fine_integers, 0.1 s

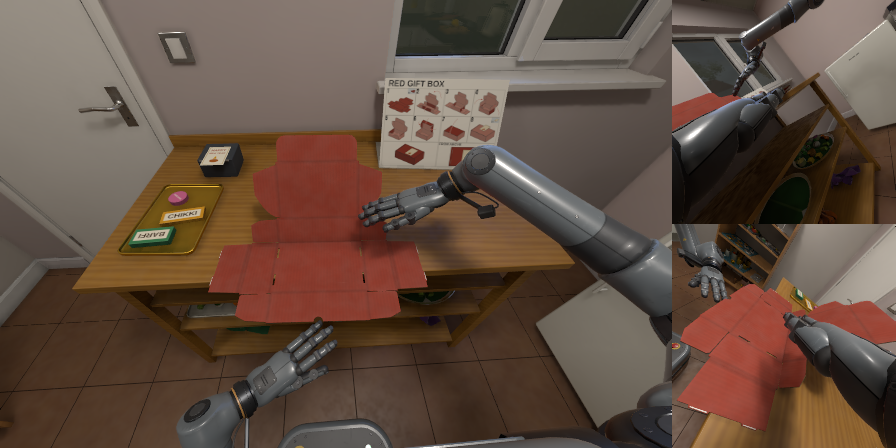R 524 -198 944, 1 12 -99, 15 98 12, 28, tips 58 103 74, 33 142 96, 6 153 101, -22 145 97. L 288 44 759, 37 -53 -76, -43 63 -65, 28, tips 58 -104 74, 33 -143 96, 6 -153 101, -21 -141 101. Base. Head -4 47. Camera 129 -6 1405, 68 -5 -73, -7 -100 0
52376,-19783,94406,-2294,-31241,-1937,2803,5806,10292,7395,3329,14225,9612,560,15267,10122,-2191,14465,9696,28785,4430,75889,-8243,26439,-9736,2793,5819,-10353,7353,3336,-14305,9605,560,-15289,10131,-2150,-14109,10113,0,0,0,-712,8211

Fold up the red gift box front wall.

51959,-14570,95690,-2433,-31251,-1664,2798,5810,10288,7398,3335,14198,9646,560,15269,10117,-2182,14464,9700,31117,3358,75576,-8253,26492,-9722,2780,5763,-10377,7352,3324,-14303,9609,560,-15245,10146,-2151,-14420,9702,-6,0,-5,-715,8213
